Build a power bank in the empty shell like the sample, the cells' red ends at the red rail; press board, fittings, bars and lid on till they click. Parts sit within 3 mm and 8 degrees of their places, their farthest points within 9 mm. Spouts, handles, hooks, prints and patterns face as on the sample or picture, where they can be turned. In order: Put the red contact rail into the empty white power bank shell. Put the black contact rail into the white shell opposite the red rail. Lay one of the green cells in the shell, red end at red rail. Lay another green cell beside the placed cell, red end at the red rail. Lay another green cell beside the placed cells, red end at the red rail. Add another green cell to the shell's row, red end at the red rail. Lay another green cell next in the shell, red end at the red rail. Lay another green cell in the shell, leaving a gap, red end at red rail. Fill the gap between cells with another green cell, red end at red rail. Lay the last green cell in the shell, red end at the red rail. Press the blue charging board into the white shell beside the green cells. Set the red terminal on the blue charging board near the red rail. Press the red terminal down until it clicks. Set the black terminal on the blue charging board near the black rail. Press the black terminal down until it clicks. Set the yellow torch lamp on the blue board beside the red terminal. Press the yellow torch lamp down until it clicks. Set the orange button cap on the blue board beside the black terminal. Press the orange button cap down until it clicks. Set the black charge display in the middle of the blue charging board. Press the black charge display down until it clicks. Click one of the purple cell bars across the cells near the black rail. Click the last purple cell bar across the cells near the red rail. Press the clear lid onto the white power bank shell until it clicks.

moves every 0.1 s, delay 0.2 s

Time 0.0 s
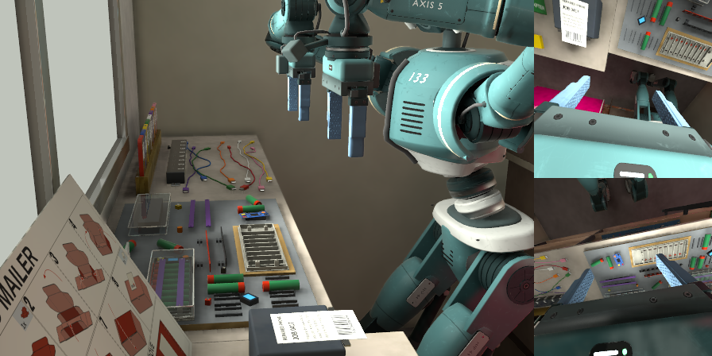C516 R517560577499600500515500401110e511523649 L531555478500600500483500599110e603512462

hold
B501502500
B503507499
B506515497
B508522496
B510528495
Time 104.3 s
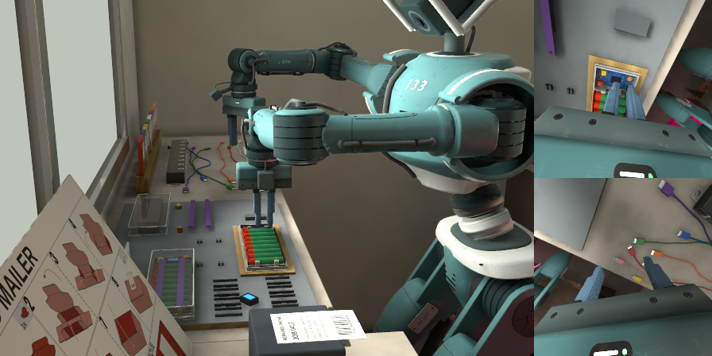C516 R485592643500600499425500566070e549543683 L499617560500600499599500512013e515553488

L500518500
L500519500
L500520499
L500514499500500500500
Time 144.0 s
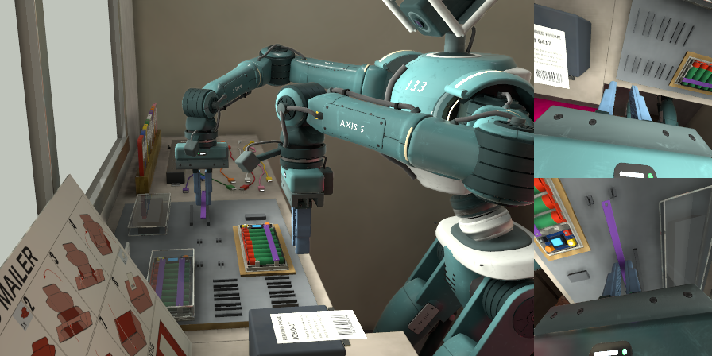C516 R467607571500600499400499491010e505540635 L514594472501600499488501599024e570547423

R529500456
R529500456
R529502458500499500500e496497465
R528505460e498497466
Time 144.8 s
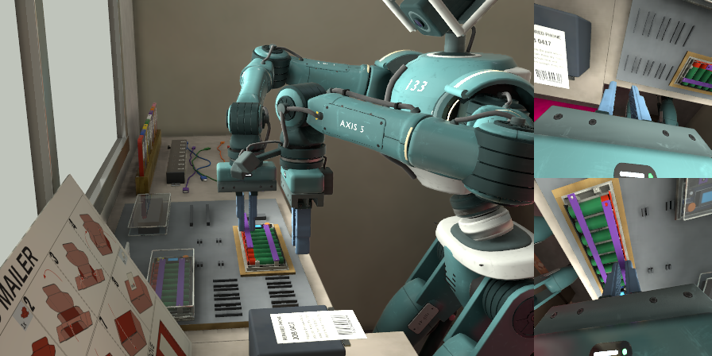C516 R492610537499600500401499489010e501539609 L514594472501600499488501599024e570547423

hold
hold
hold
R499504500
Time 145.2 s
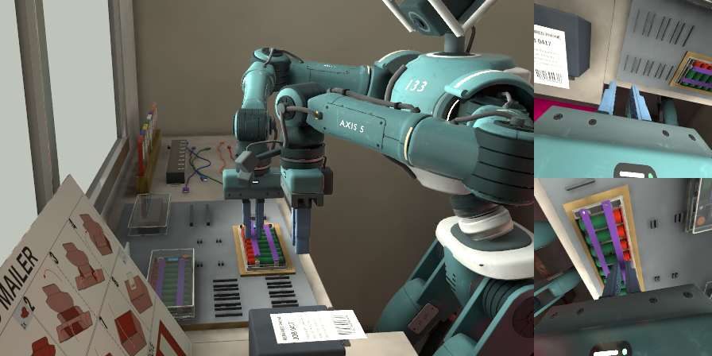C516 R494611534499600500401499489010e501540606 L514594472501600499488501599024e570547423

R499508500
R500508500
R500506500
R500508500
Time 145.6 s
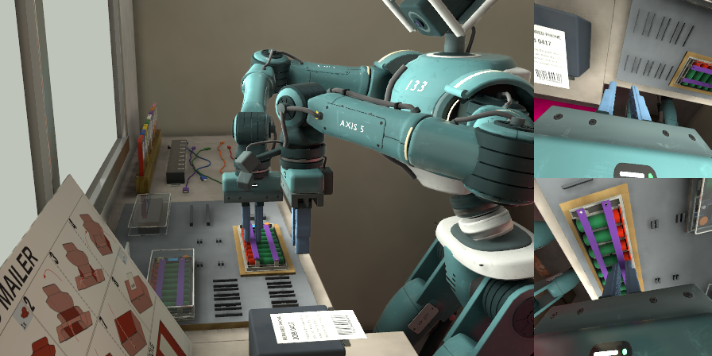C516 R494613534500600500401500489010e501541606 L514594472501600499488501599024e570547423

R500512500
R500516500
R500520500
hold
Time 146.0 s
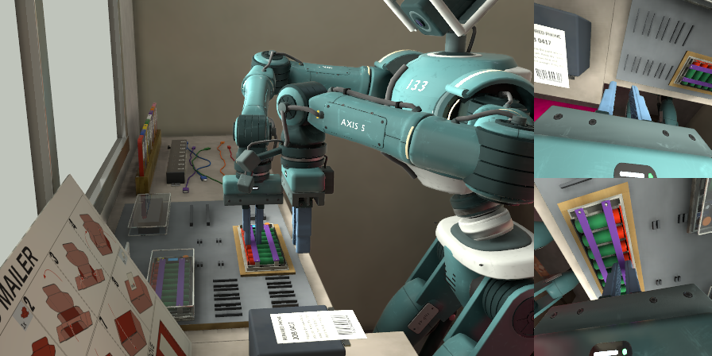C516 R494614533499600499401499489010e501542606 L515593472501600499488501599024e570547423

R500519500
R500511500
R500503500
R500501500
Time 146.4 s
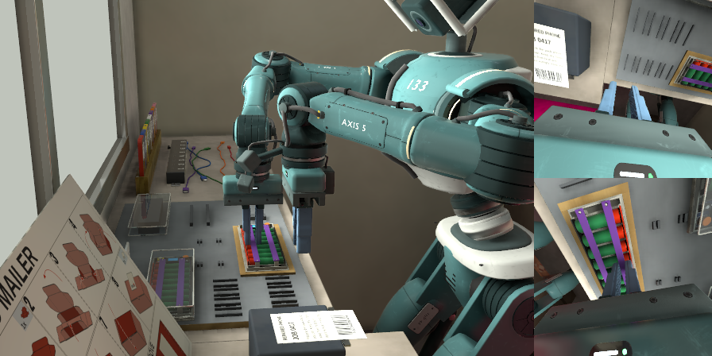C516 R494614533499600499401499489010e501542606 L515594472501600499488501599024e570547423

hold
hold
hold
R500501500500500500510
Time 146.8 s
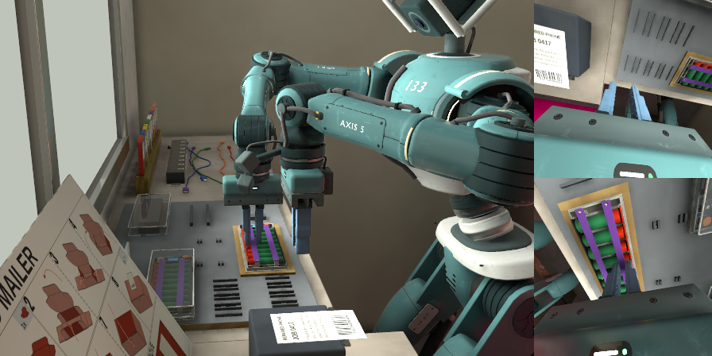C516 R494614533500600499401500489010e501542606 L514594472501600499488501599024e570547423

R500501500500500500506
hold
hold
R500500500
R500496500
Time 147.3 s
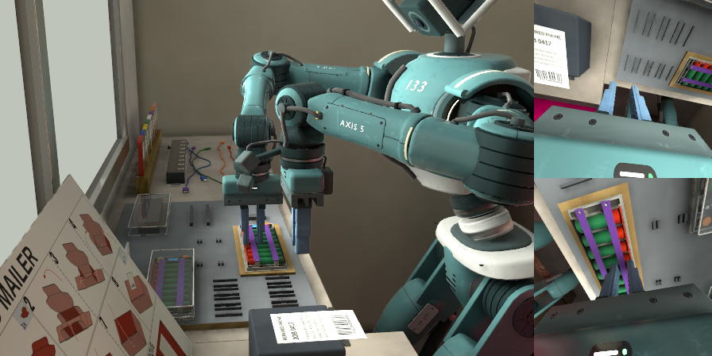C516 R494614533500600499401500489016e501542606 L514594472501600499488501599024e570547423

R500493500
R500493500
hold
R500500500
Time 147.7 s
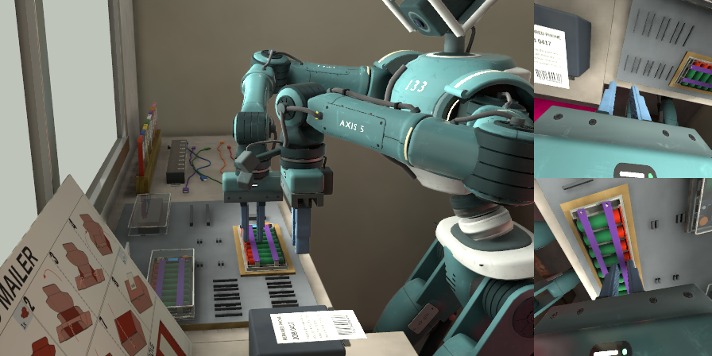C516 R494612533500600499401499489016e501541606 L514594472501600499488501599024e570547423

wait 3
R500495500500500500540
R498489501500500500540
R490486507500500500540
R479487516500500500540
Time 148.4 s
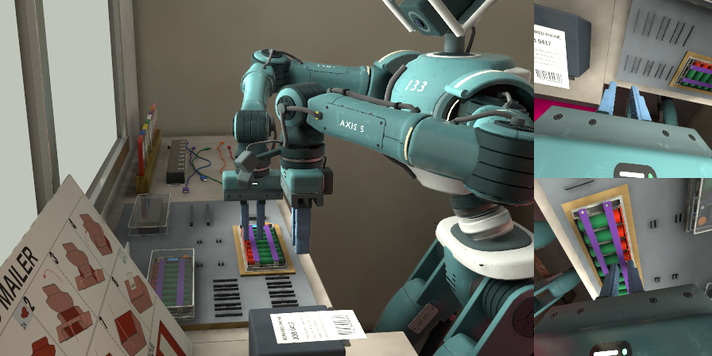C516 R494612534500600500401500489016e501541606 L514594472501600499488501599024e570547423

R466492525500500500540
R457497532500500500540
R453500536500500500534
R453500537
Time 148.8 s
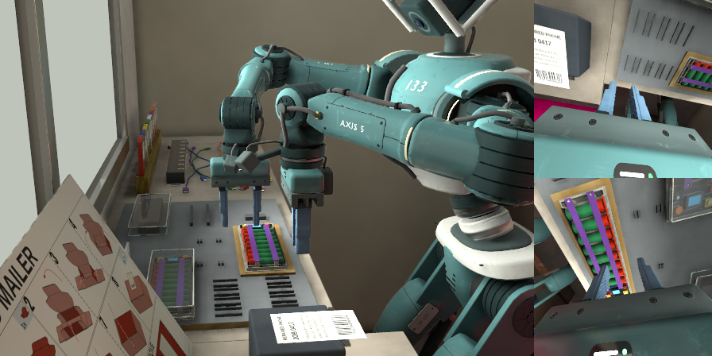C516 R485606539499600499401499489054e501539612 L514594472501600499488501599024e570547423

R453500536
R453501536
R453501536
R453500536
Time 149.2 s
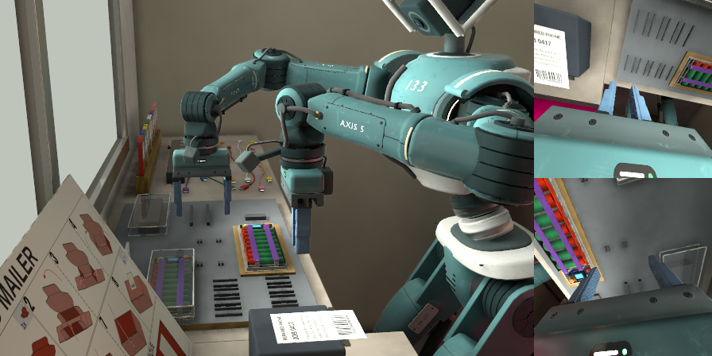C516 R465606554500600499401500489088e501542620 L514594472501600499488501599024e570547423

R455503534
R459507531
R469508522
R480508514
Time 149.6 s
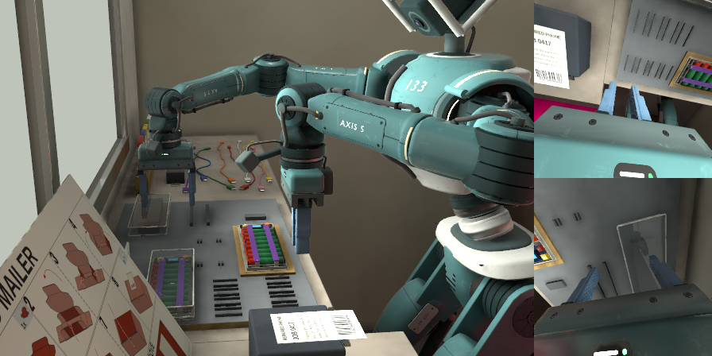C516 R445606569500600499401500489088e501545619 L514594472501600499488501599024e570547423

R491505506
hold
hold
hold
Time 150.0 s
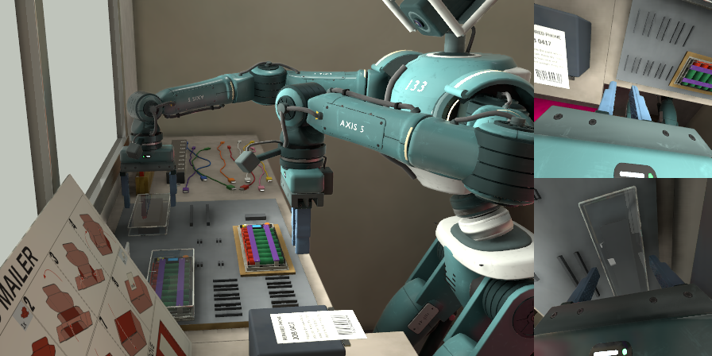C516 R436610576500600498401500489088e500549615 L514594472501600499488501599024e570547423

R499507500
R499514500
R500514499
R501509499
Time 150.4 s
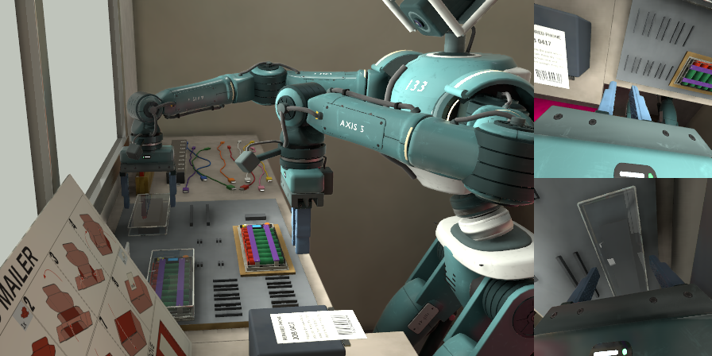C516 R436610576499600499401499489088e500550615 L514594472501600499488501599024e570547423

hold
R500502500
hold
hold
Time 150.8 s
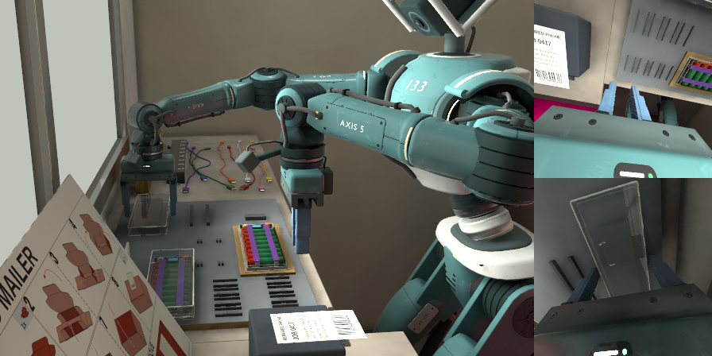C516 R436615576499600499401499489088e500552614 L514594472501600499488501599024e570547423

R500499500500500500460
R500499500500500500460
R500500500500500500460
R500500500500500500490
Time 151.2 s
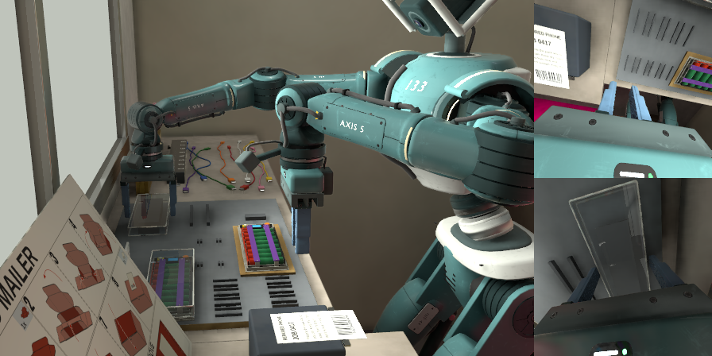C516 R436615576499600499401499489088e500552614 L514594472501600499488501599024e570547423

R500499500500500500490
R500491500500500500490
R501482499
R509477494
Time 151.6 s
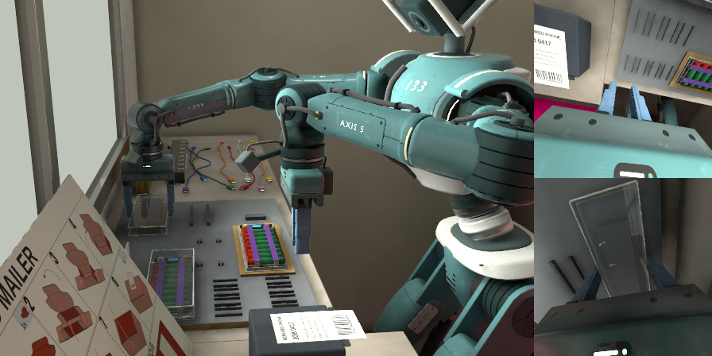C516 R436614576499600499401499489077e500552614 L514594472501600499488501599024e570547423

R519479487
R530487480e502482514
R539495474e502487513
R543500471e502492510
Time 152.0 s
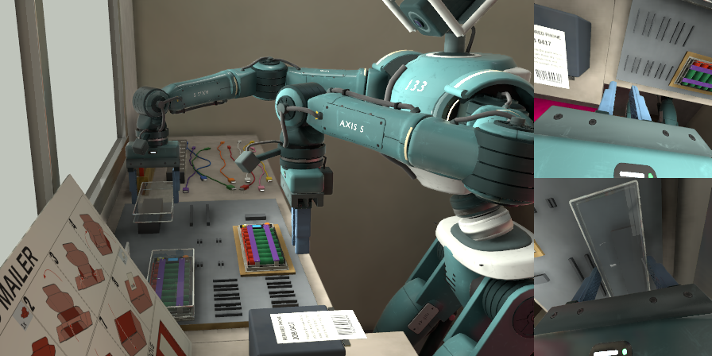C516 R441606572499600499401499489077e501547617 L514594472501600499488501599024e570547423

R543500470e501494504
R543500470e501491499
R544500470e500494496
R544500471e500495494
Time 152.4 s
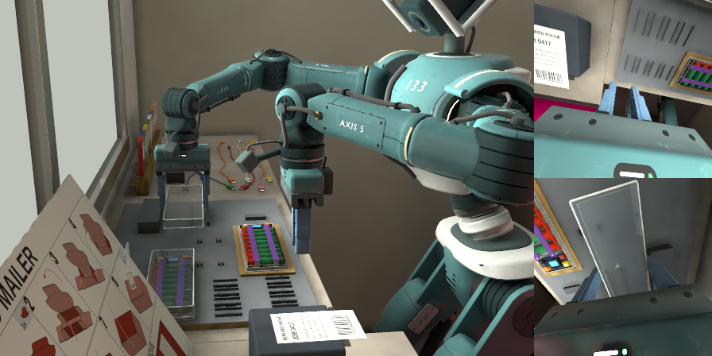C516 R459605560499600499401499489077e502542622 L514594472501600499488501599024e570547423

R543500470e499496488
R543500470e499494484
R543500470
R542503472
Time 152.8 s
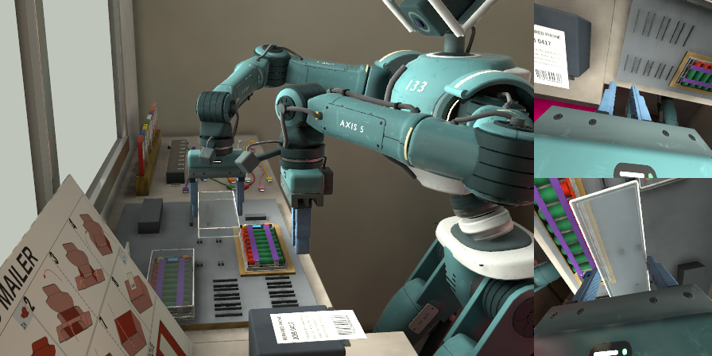C516 R478606548499600499401499489077e502539619 L514594472501600499488501599024e570547423

R538506474
R528508481
R518508488
R508505495
